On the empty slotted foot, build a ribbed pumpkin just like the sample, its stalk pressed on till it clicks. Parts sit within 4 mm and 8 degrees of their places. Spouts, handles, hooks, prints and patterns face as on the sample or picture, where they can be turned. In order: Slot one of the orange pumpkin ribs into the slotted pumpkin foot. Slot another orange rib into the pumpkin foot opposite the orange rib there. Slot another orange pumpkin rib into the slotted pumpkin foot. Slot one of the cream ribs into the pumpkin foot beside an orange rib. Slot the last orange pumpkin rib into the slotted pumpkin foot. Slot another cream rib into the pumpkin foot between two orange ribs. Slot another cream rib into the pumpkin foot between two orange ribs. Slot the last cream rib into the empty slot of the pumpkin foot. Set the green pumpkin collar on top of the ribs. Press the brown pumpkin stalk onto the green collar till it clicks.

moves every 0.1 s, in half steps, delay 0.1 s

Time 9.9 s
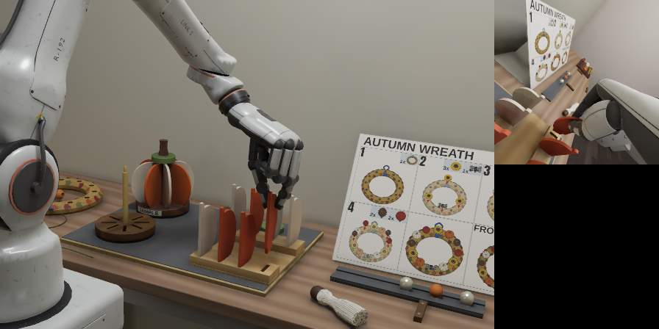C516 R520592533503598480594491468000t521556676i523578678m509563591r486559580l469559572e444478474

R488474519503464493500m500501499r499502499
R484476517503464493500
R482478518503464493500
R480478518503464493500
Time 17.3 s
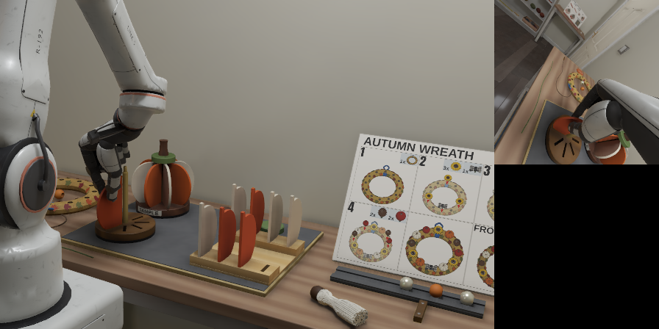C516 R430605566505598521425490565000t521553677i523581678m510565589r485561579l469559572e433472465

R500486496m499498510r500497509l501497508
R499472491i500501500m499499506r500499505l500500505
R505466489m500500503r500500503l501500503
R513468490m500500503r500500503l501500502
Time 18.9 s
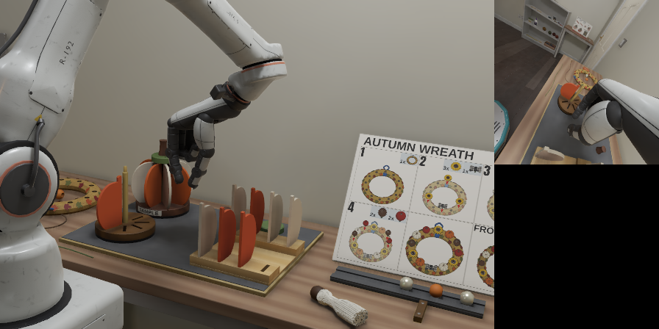C516 R477590552489599493417495556004t521548677i522585678m509562605r486557594l470555585e455481474

R587514462490492504500
R574512465492492503500
R551512475494494500500
R528514483496496498500
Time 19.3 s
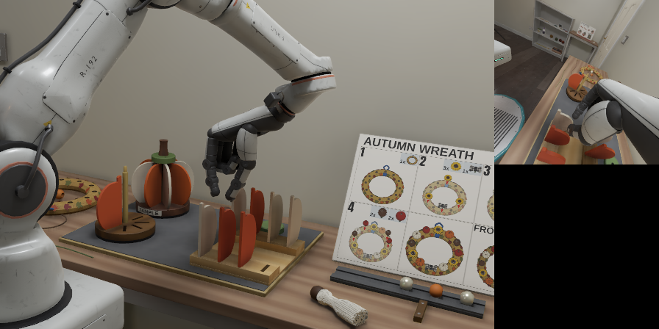C516 R497593544485598485415495552004t521548677i522585678m509562605r486557594l470555585e468490478

R510510491
hold
hold
hold
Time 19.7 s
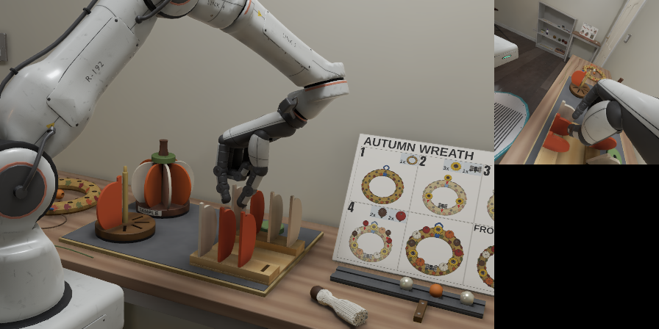C516 R501595542486597483414496550004t521548677i522585678m509562605r486557594l470555585e471492479

hold
hold
R494510498
R490524498
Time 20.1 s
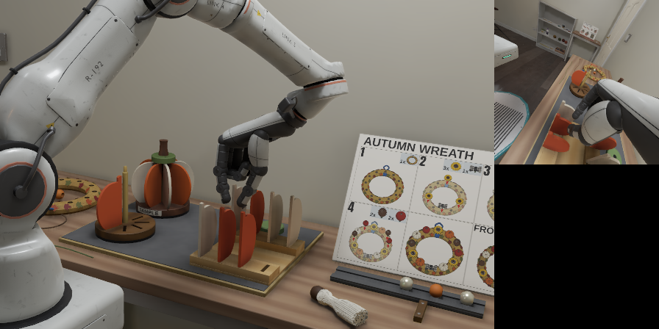C516 R501595542486598483414496550004t521548677i522585678m509562605r486557594l470555585e471492479

R489534495
R492534493t500503500i500497500
R495528491t500505500i500495500
R496518494t500505500i500495500
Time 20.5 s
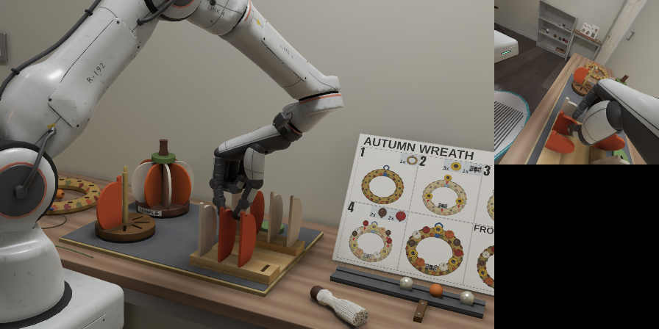C516 R499603541486597483414496550002t521550677i522584678m509562605r486557594l470555585e471493480

R497508497t500505500i501494500
R498502499t500505500i501494500
Rt500505500i501494500
Rt501505498i501495498r500500499l500500499
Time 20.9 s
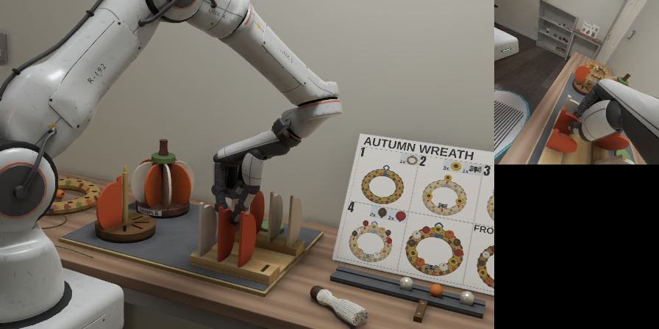C516 R499605541486597483414496550000t521554677i523579679m509562605r486557594l470555585e472494480

Rt501510496i502489495m500500496r500500496l500500497
R499500497t502515494i503485493l501501496
Rm500500495r500500496l501501496
Ri502485495m500500495r500500496l501501496
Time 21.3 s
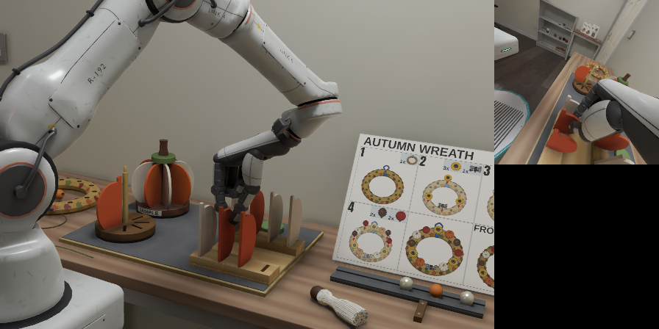C516 R499605541486597483414496550000t522556676i524578678m509562601r486557590l470556582e472494480

R498496499r500500496
R498486499m500500496r500501496l501501497
R498474499m500500496r500501496l500501497
R500468500
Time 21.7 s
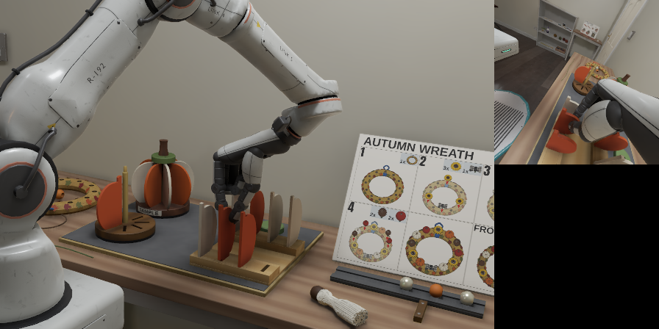C516 R498603541486598483414496550000t521556676i523577678m509562596r486557586l470557577e471493480

R498464504501498498500m500500496r499501496l500501497
R499452519503496493500m500500496l500501497
R495438539505496487500
R488432556504496484500m500501497r500502498l500501498
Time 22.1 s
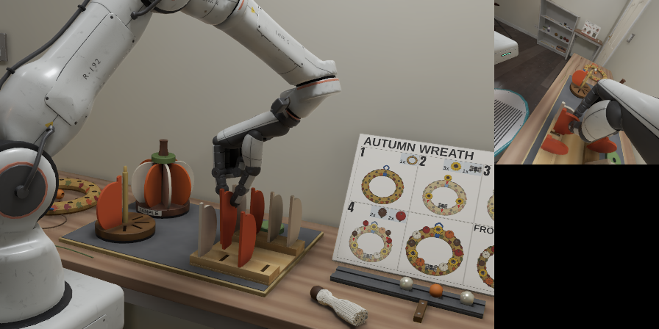C516 R499594544490598484413499549000t521556676i523577678m509562591r486558581l469558574e468490479

R479434567504498484500
R464446574503502488500
R446462573503506493500m500501499r499502499
R434486566501512498500
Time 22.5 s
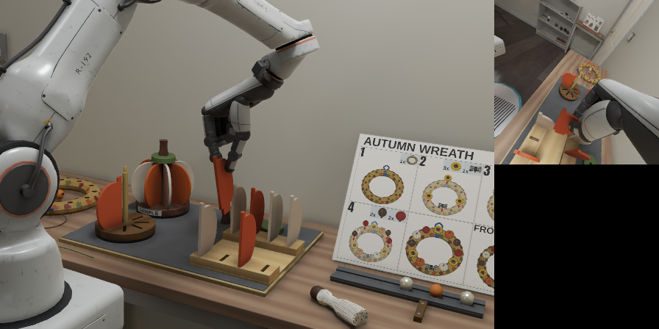C516 R493582559500599486413507549000t521556676i523577678m509563589r486560580l469559572e461487480

R426502561498514504500
R420518554497514507500
R419528551498516510500
R420534547498514510500
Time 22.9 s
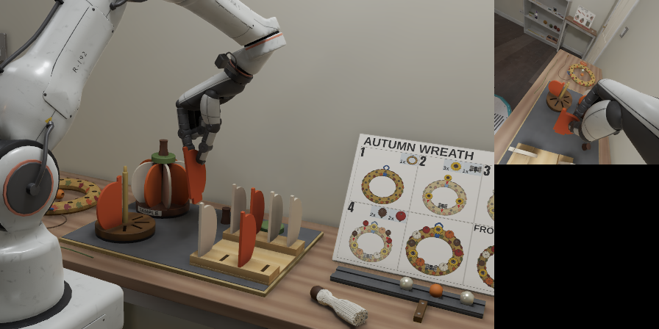C516 R476583572496599484418506557000t521556676i523577678m509564589r485561579l469559572e456487485

R423536546500512511500
R424536549502512512500
R428536549502512512500
R436534545503510510500
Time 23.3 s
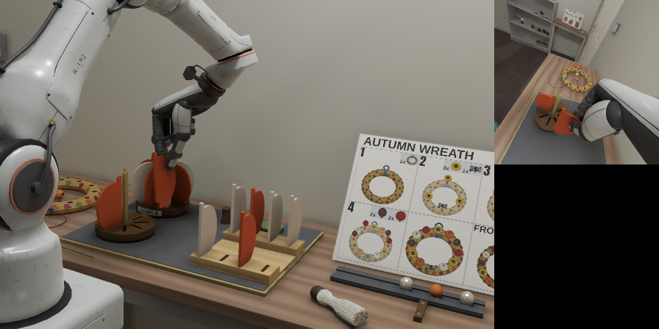C516 R459591583488598483423501564000t521556676i523577678m509564589r485561579l469559572e452490490

R445528540503506508500
R461520527505504504500
R475516514
R490508503504502502500
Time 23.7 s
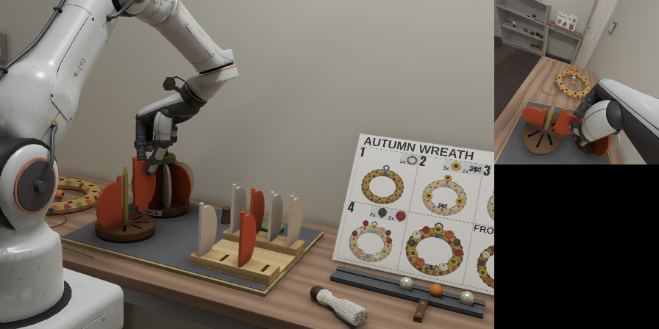C516 R448597591483597484426498567000t521556676i523577678m509564589r485561579l469559572e450493496

hold
hold
hold
hold
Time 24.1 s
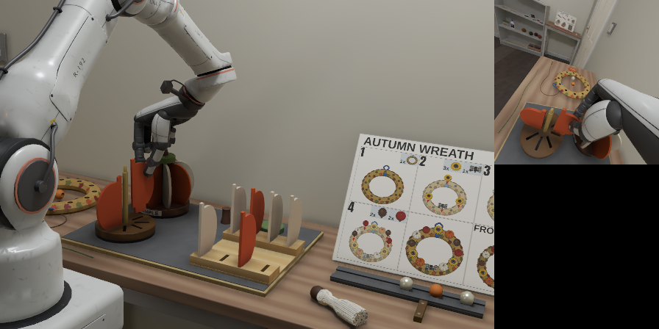C516 R447598591482597486426497568000t521556676i523577678m509564589r485561579l469559572e450493496

hold
R499498497
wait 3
R500502489501500503500
R500508483502500505500
R500510483
R499508491
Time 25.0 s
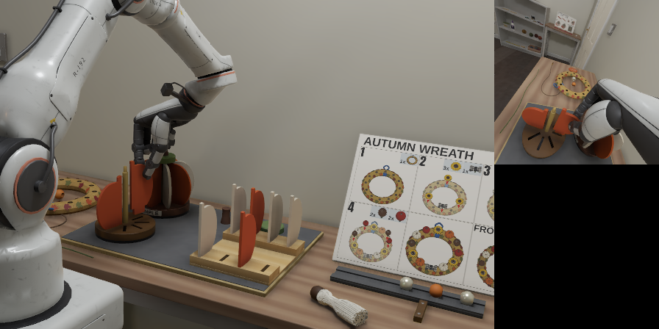C516 R447599590481597486426495568000t521556676i523577678m509564589r485561579l469559572e450493495

R500510496
R499512497
R499516497
R501518498
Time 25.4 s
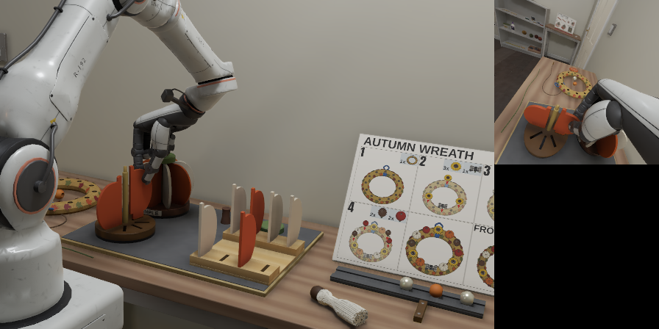C516 R447601589480597486426494568000t521556676i523577678m509564589r485561579l469559572e450493496

R501516498
R501510498
hold
hold
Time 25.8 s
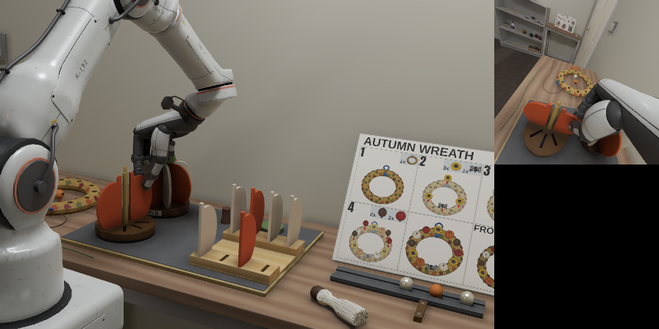C516 R447605589480597486426494568000t521556676i523577678m509564589r485561579l469559572e451494497

hold
Rt501507498i501492498
R499496497t500501500i500499500
Rt500499500i500501500
Rt500499500i500502500
R501498498t500498499i500502499
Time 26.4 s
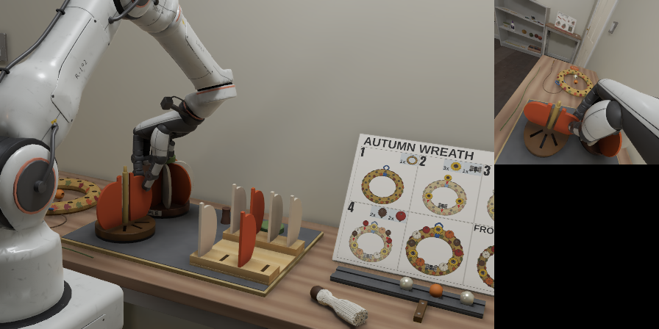C516 R446605589480597486426494568000t521554677i523579679m509564589r485561579l469559572e451494497

Rt500498500i499503500
Rt500494500i499506500m500499506r500497504l501498504
R501496498t500496500i499505500r501496505l500498504
R504482500m499498511r500497509l501497508
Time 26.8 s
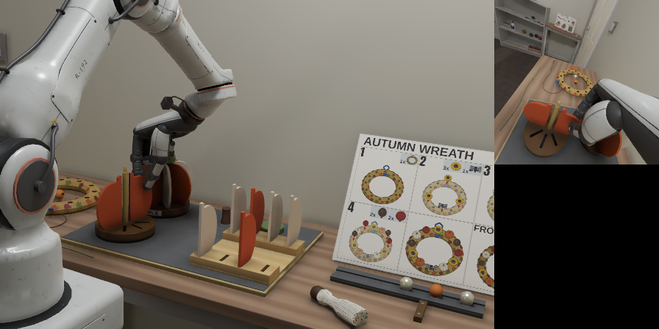C516 R446605589480597486426494568000t521551676i522582678m509564590r485560580l469559573e451494497

R508466501m499500506r500499505l500499505
R520458499501500498500m499502506l501499503
R533460494502498496500m500500503r500500503l501500502
R557464488503494497500m500500503r500501504l501500502
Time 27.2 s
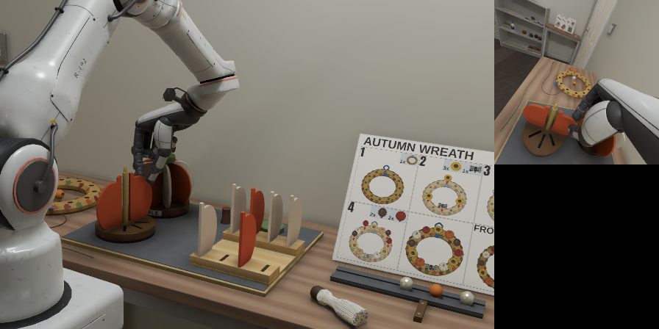C516 R449599589481597487426495568004t521549676i522585678m509563600r486557588l469556580e451493495

R578468484504492495500m500500503r500500503l501500502
R593474477505490493500m500500503r500500503l500500503
R596478476507490494500
R599486473506492496500m500499502
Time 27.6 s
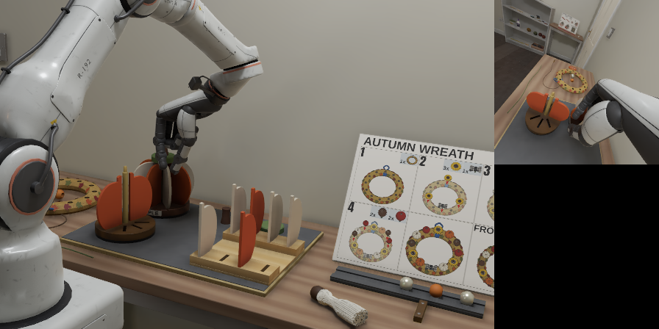C516 R464593587485598489423495563004t521549676i522585678m509563604r486558592l470556583e456493493

R600496472507494499500r500500501l501500501
R600502467507494499500
R599502465508492497500
R597502464507490494500
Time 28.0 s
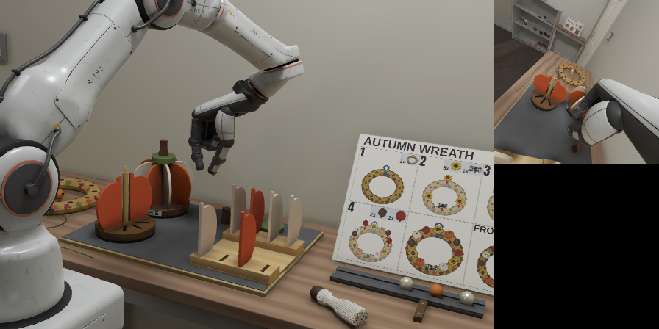C516 R486591582487599495419493559004t521549676i522585678m509562606r486557594l470556585e465498492

R594504465507490492500
R584502469506490491500
R570502472504492491500
R546506482503494493500
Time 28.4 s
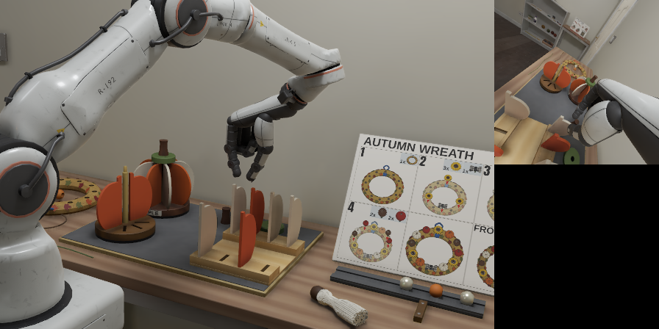C516 R507592575491600500415492552004t521549676i522585678m509562606r486557594l470556585e475504490

R527510487502496494500
R510506496
hold
R498498499
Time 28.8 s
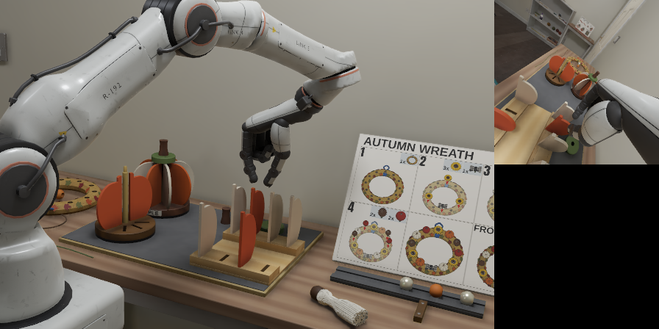C516 R515594573494600502413494549004t521549676i522585678m509562606r486557594l470556585e478507490

hold
hold
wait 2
R496512498
R496528498
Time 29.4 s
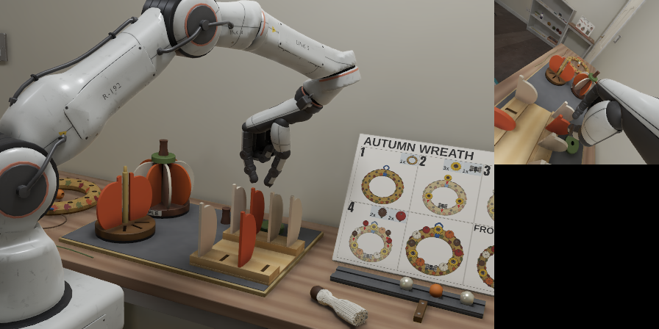C516 R515594573495600502413495549004t521549676i522585678m509562606r486557594l470556585e478507490

R496538498
R498536499t500501501i500497500
R498528499500500500500t500503500i500495500
R496516498t500504500
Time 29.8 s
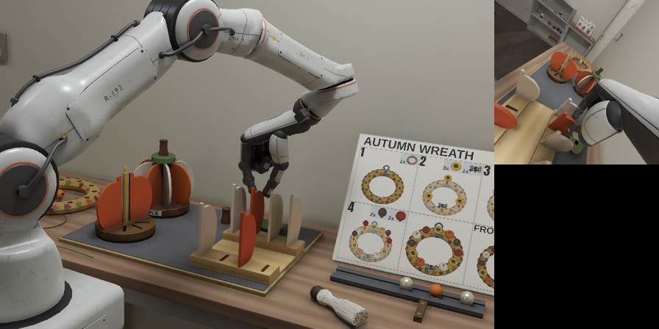C516 R515601573495600501413495549004t521549676i522585678m509562606r486557594l470556585e479509491

R497508497t500505500i500494500
R499502497t500504500i501495500
Rt500504500i501494500
Rt500502499i500497499
